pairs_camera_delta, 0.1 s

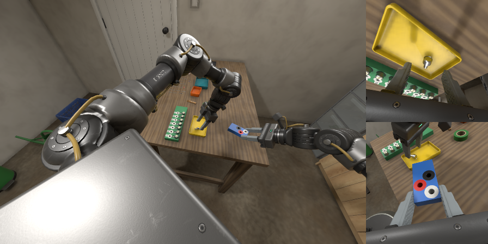R 305 57 610, -65 0 76, 62 -58 53, 44. L 101 12 734, -38 67 64, 18 73 -65, 57. Camera 611, 0 -67 -75

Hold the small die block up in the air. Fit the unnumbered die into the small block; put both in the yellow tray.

R: position x=+0 y=+0 z=+0 rotation rx=+0.1 ry=+0.0 rz=+0.0 grip=-10 | L: position x=-1 y=+12 z=+12 rotation rx=+0.0 ry=+0.3 rz=+0.4 grip=-14
